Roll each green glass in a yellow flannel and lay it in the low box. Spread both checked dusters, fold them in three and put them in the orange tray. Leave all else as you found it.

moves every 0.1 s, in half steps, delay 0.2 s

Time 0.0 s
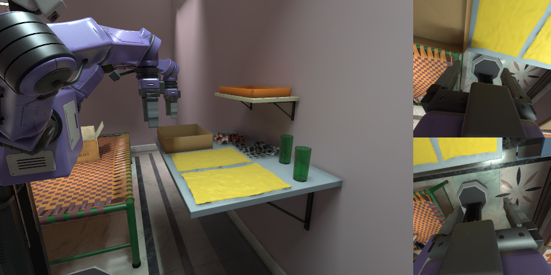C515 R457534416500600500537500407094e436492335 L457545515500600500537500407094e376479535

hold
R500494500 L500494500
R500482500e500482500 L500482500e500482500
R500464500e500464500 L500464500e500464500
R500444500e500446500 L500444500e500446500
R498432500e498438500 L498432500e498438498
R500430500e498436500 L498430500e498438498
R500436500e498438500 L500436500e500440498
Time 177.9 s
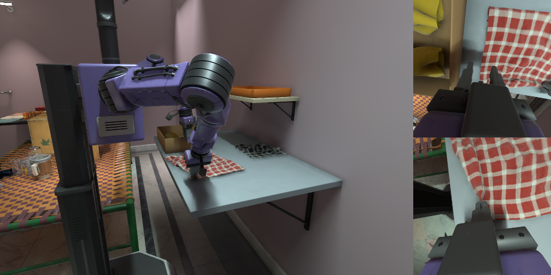C515 R485595460480584551593500537003e500503361 L476579523508600503538500407040e427481578

R491504496500500500524
R486502492
R482500493500500500511
R482498493
R482498493 L500500502
R491490494498500500500 L507500503
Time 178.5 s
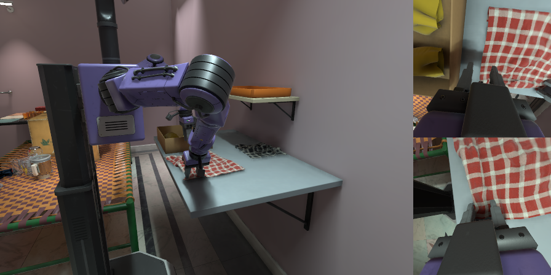C515 R483596458480584551593500537038e499504360 L476579523508600503538500407040e427481578

R499478492496500499500 L513502504
R507464493491502498500 L523502504500498500500
R513456494489504498500 L530502507500496502500
R518456499488516500500 L534502508
R523460504487530505500 L536502508498496502500
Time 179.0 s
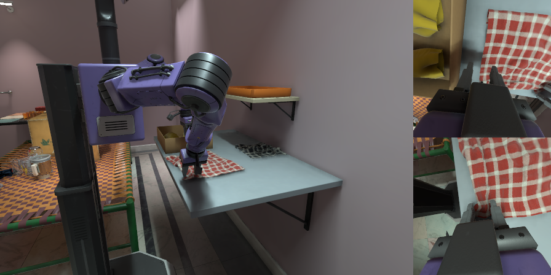C515 R482593457480585549593500537038e498503358 L477579524508600503538500407040e428481578

R530466509485540507500 L536504508498496500500
R535470512485546507500 L536504508498496500500
R541472513485546507500e513470524 L534506508500496500500e515512495
R546474516485548507500e514470532 L534506508500496500497
R550478515485548507500e516470532 L532508506500494500497
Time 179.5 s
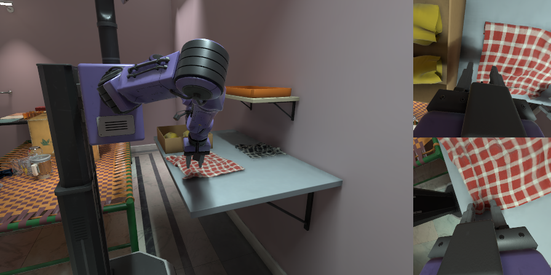C515 R488584458488589543599506515038e498495361 L485580525507600503541500409040e432482576

R550482517485548507500 L530508507
R552488517485546507500 L530508507500496500500
R552492517485546507500 L528510507500496502500
R552496519483546507500 L528510507498496502500
R552500519483546507500 L528510507498496502500
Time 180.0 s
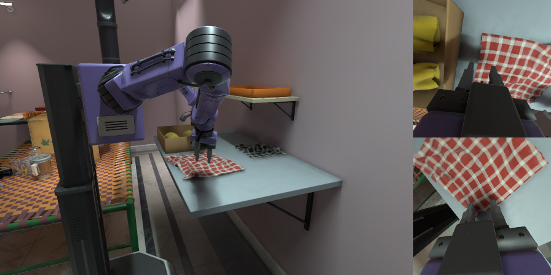C515 R498580461497593536598510481038e502489369 L492581527506600503544500410037e436484574

R555502520481546506500 L526510507498496500500
R555504522481546506500e519476570 L526512507500494500500
R558506526481546506500 L524512508
R558508528483546505500 L523514506500496500500
R560510530483546505500 L523514506498496502500
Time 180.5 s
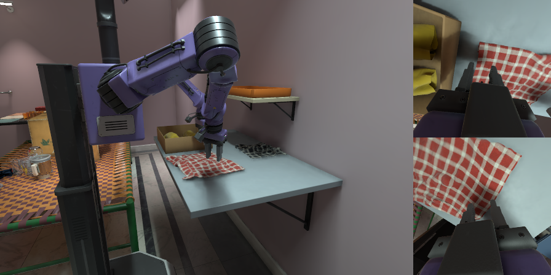C515 R509580465502597523586510449038e506483382 L497584528505600503547500412037e439486572

R561512531483546505500 L521516506
R563514533481546506500e513502583 L521518506498498502500
R565516535481544506500e513512583 L519522505497498505500
R565524535483542505500e515526581 L517526505497498505500
R566534537487538505500 L517528505497498505500
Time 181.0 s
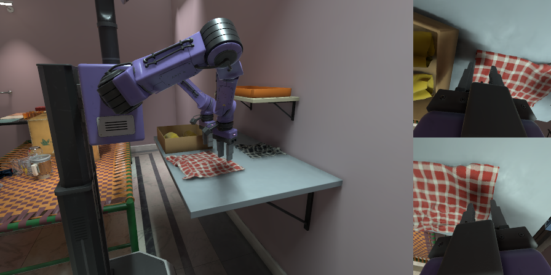C515 R520583471504599511567506426038e508481396 L501586530504600502549500413037e442488571

R559546532491530506500 L513526504
R547550526495522505500 L511520502498498502500
R529538515
hold
R505506503 L500502500
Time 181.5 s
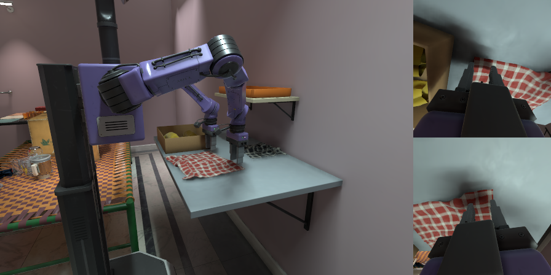C515 R533591478500600500545500411038e511489412 L505592530500600500550500413037e445492570

R500500500500500500500 Le499510504
R500500500
hold
hold
hold
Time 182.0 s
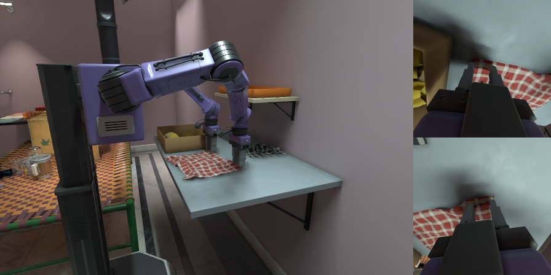C515 R534592479500600500544500410038e512490413 L505592530500600500550500413037e445493570

R502510498 L499510494
R503522495 L501520492
R505528495 L501528492
R504528497 L503526493
R502520498 L501522496
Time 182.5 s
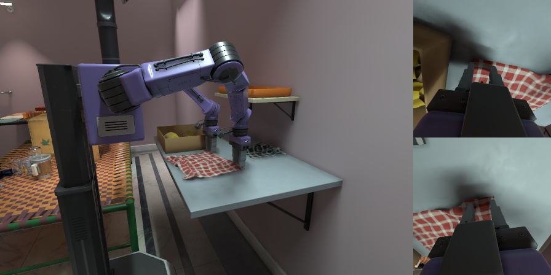C515 R534594478500600500544500410038e512491413 L505594530500600500550500413037e446494570

R500514500 L500514498
hold
R500504500500500500490 L500504500500500500490
R498502502500500500490 L502506498500500500490
R497502505500500500496 L503504495500500500493
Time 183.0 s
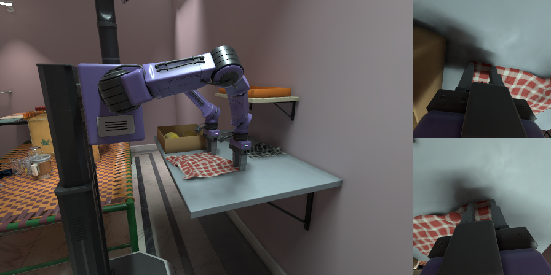C515 R535598478500600500544500410037e512493414 L505597529500600500550500413037e447496569

R497502507 L503504493
R498502509500500500490 L504504491498500500493
R498502509e501506504 L504504491
R498502509500500500491e501506504 L504506491500500502493
R496502509e501506504 L504506491
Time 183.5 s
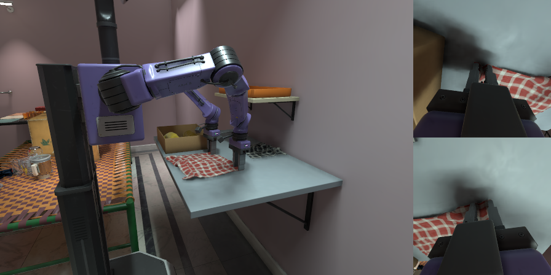C515 R534598479500600500544500410018e512493415 L506597528500600500550500413017e448496568

R496502509500500500497 L504506491500500500495
R496502509 L506504491
R498502509 L505504493500500500503
R497502507
hold
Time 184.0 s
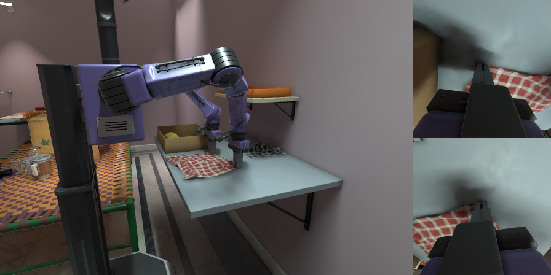C515 R533598481500600500544500410004e512494416 L507597526500600500550500413004e449496567

hold
R500502502500500500495 L500506498498500500495
hold
hold
L500504498500500500500
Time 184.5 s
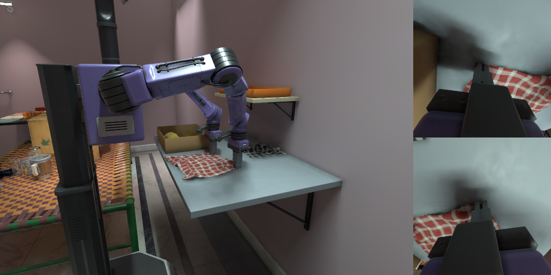C515 R533598482500600500544500410003e512494417 L507597526500600500550500413002e450496566

R500502500
hold
hold
hold
R500492498 L500494498
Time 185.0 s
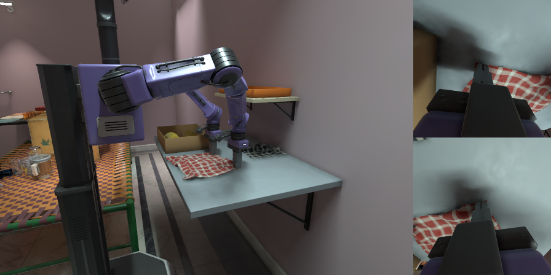C515 R533598482500600500544500410003e512494417 L507597526500600500550500413002e450496566

R499478494 L500480498500502500500
R495454487500498500500 L497456494e487480508
R488432482 L492434491500504500500
R480414477e488444457 L486414488500504500500
R471402473e483438450 L477402484500506500500
R462392470498502500500e477432443 L472392479
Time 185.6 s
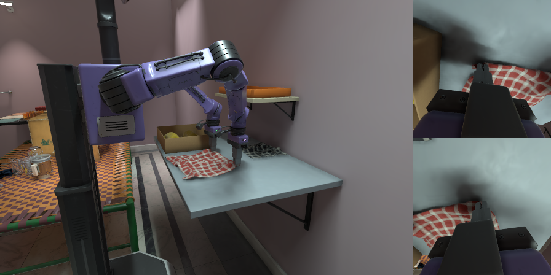C515 R532589479501600500545500410003e511487412 L506589524500600500548500413002e447491567

R455386468 L463386476500506502500
R449382465498504502500 L458384473500506502500
R444384464 L452384472500506502500e454438504
R440388464500504500500 L450388471500506500500e452444503
R439392465 L450392471500506500500e450448503
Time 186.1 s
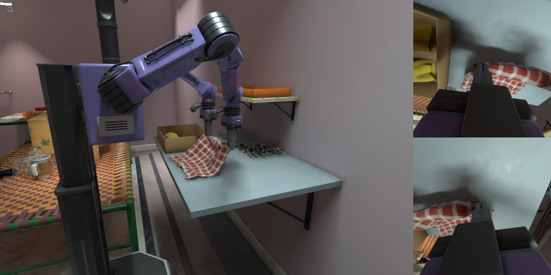C515 R524568474501600500543500410003e506475403 L500568520501600500545500411002e441481568

R437396465500504498500 L446396471502506500500e449448499
R434398463500504498500 L444398470
R432402462500504498500 L440402470502504500500
R430404462500504498500e442462442 L437406469502504498500
R430410464e445470443 L438412471502506498500
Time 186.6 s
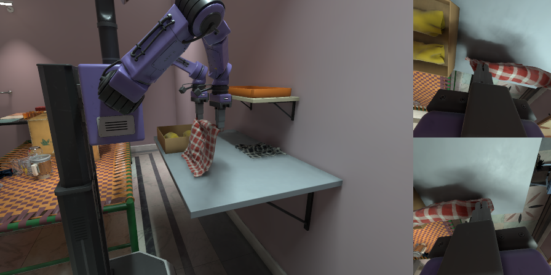C515 R510545466502600501541500409003e493461388 L489545514502600501542500409002e428467569

R433416468500504498500e449478446 L440418472502506498500
R438424471e462490450 L444424474
R442432472499502496500e477504451 L447430475502504498500
R446436473501502496500e492518455 L449436477
R449442477501502496500e499522460 L451442479504502497500
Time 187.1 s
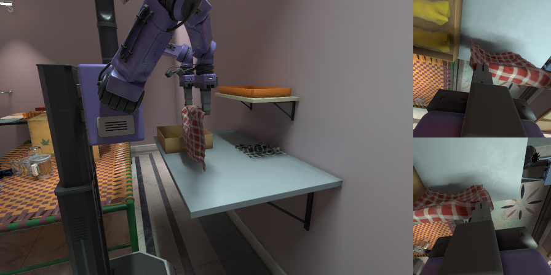C515 R497528459504600502539500408003e484457376 L477528508504600501539500408002e417460567

R458454479e500520469 L460454483502502498500
R469466485500502498500e501512482 L469466487502502498500
R482482491 L480480493
hold
L498498500
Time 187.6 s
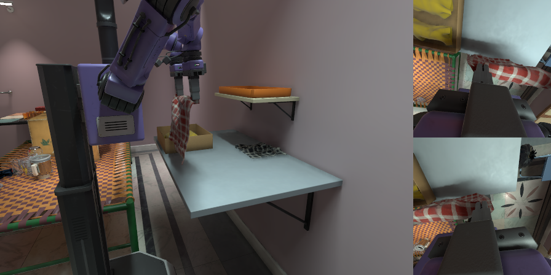C515 R488519455506600503537500407003e484460370 L469519504507600502537500407002e411456566

hold
hold
hold
hold
hold
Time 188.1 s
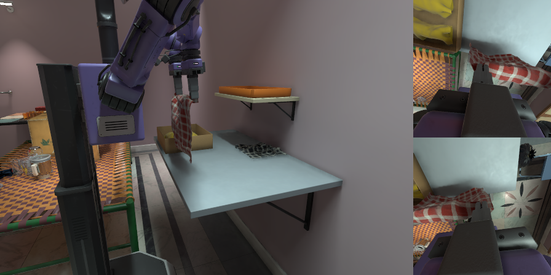C515 R488518455506600502537500407003e484460370 L468518504506600502537500407002e410456566

hold
hold
hold
hold
hold
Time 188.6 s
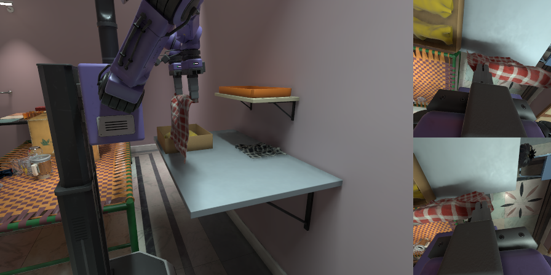C515 R488518455506600502537500407003e484460370 L469518504506600502537500407002e410456566

hold
hold
hold
hold
hold
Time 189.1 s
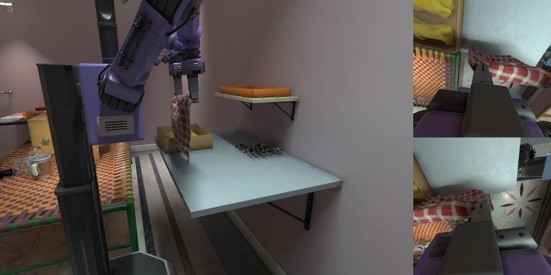C515 R488518455506600502537500407003e484460370 L469518504506600502537500407002e410456566

hold
hold
hold
hold
hold
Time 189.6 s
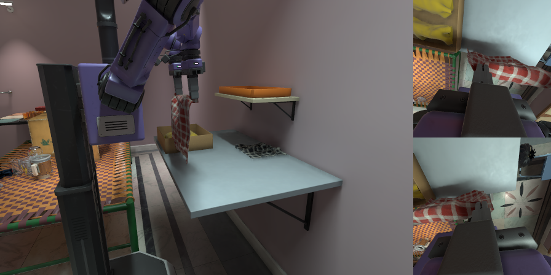C515 R488518455506600502537500407003e484460370 L468518504506600502537500407002e410456566

hold
hold
hold
hold
hold
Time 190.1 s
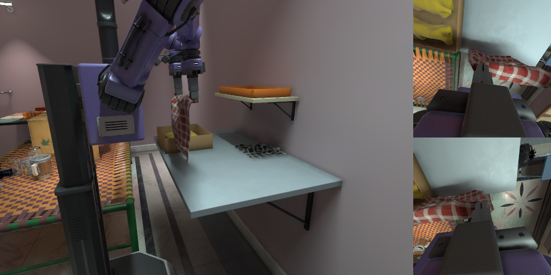C515 R488518455506600502537500407003e484460370 L468518504506600502537500407002e410456566

hold
hold
hold
R502508500502500498500 L500510502502500498500
R504520499 L503520504
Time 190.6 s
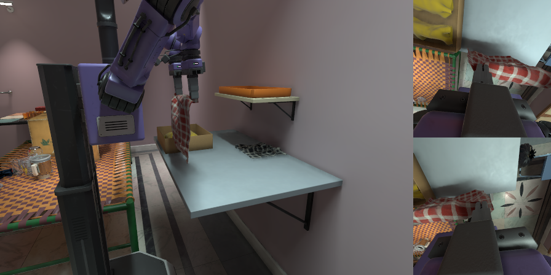C515 R488518455506600502537500407003e484460370 L468518504506600502537500407002e410456566

R508536501503500495500 L507536507503500495500e512512508
R515548503503500493500 L514548508503500493500
R521554506502500489500 L520556510504500491500
R528556509504500487500 L527556513506500489500
R535554512504500487500e524516510 L534554516506500487500
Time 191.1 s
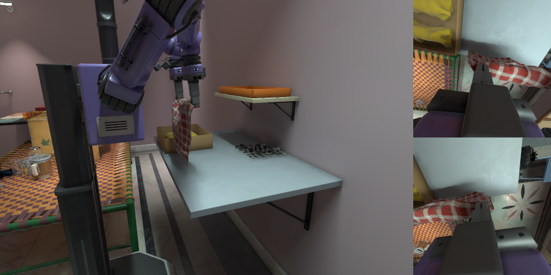C515 R490525456510599504537500407003e486462370 L470525505510599504537500407002e413458567

R541552515505500485500 L540552519505500485500
R548554518505500485500 L546554520505500485500e529518505
R550558519505500485500 L551556523507500484500e533520504
R555560520505500485500 L553560525508500486500
R557562522506500487500 L555564524508500486500
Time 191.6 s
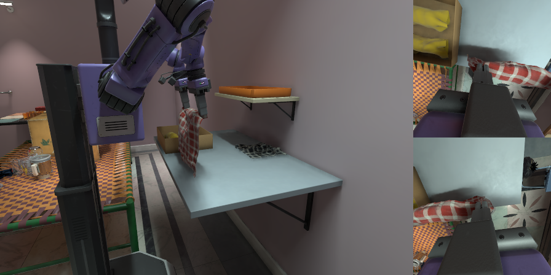C515 R497535459518598507537500407003e489465372 L477535508518598507537500407002e416460568

R559564522505500485500 L557566524506500487500
R559566522506498487500e534526528 L559566524505500485500
R559566522506498487500e536530528 L560566526506500487500e543530502
R559566524504500489500e536532530 L558566526506500487500
R557568522502500491500e534532532 L558568526
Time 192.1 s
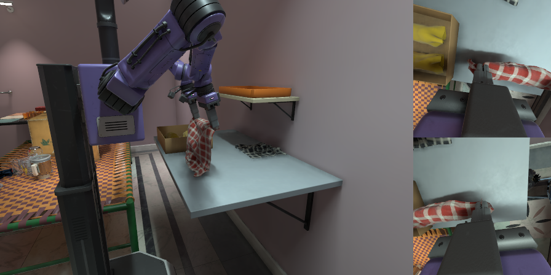C515 R510549464528595511537500407003e497470378 L490549513528595511537500407002e426465568

R557568522e533532535 L558568526
R557568522e533534535 L555568524
R557566522e531536535 L555566524
R557566522 L555566524
R555566520 L555566524
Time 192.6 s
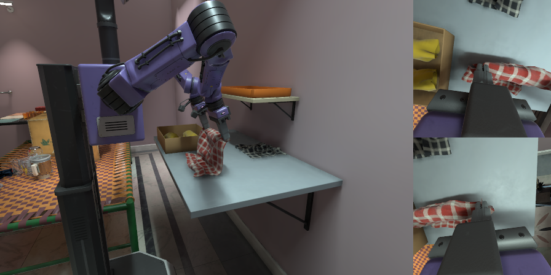C515 R521563469531594512537500407003e504476385 L501563518531594513537500407002e436473567

R555566520 L553566525
R555564520 L553564523
R554562518500500502500e524546530 L553562523498500502500
R552562519499500504500 L551562523499500504500
R550562519497500507500 L551562523497498507500e533554494
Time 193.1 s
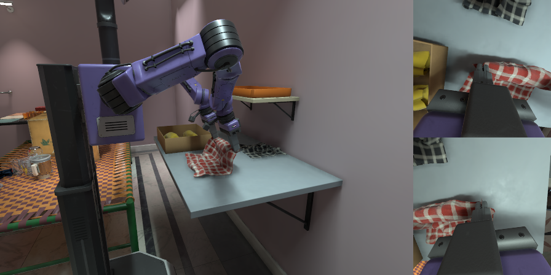C515 R532576473531594512537500407003e509484393 L512576522531594513537500407002e444481566

R552560519497500507500 L549562523497498507500e533556492
R548556520497500507500 L547558522498498509500e531556490
R546552518497500507500 L544554520498500509500
R539548515496500509500 L540548517498500509500
R535542512496500509500 L533542514497500507500
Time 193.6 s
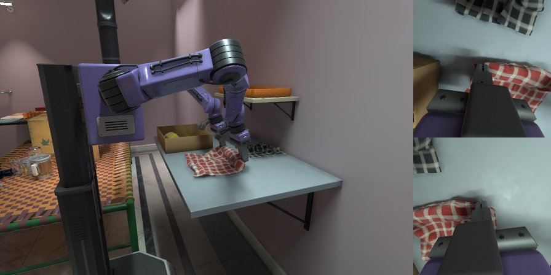C515 R542588477526596511538500407003e513493400 L522588526526596511538500407002e451492564

R528536509496500509500 L527536513497500507500
R524532508497500507500 L523532512497500507500
R517524505497500507500 L516524509497500507500
R513518504 L512518508
L507510505499500504500
